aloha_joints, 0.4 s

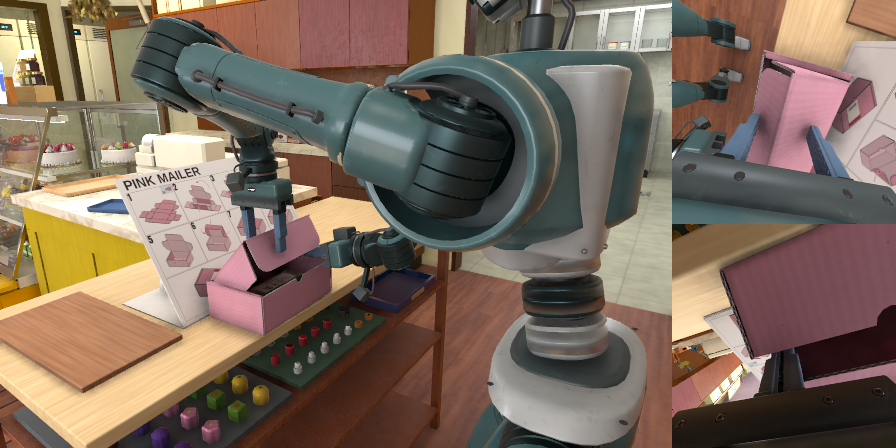R joints 59 31 -108 121 -26 -99 110, 454 -93 92, 98 -5 -21, 7 99 8, 2. L joints 108 13 -117 87 113 -71 -23, 467 29 144, -4 0 -100, 100 3 -4, 60. Torso joints 435. Base. Camera -103 640 430, 53 -79 -29, -83 -55 -2
[1.893, 0.228, -2.036, 1.520, 1.964, -1.232, -0.398, 0.55, 1.031, 0.534, -1.885, 2.110, -0.458, -1.732, 1.914, 0.02, 0.435, 0.000, 0.000, 0.000]

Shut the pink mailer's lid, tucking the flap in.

[1.902, 0.230, -2.062, 1.564, 1.889, -1.173, -0.340, 0.50, 1.035, 0.537, -1.886, 2.118, -0.459, -1.727, 1.910, 0.16, 0.435, 0.000, 0.000, 0.000]
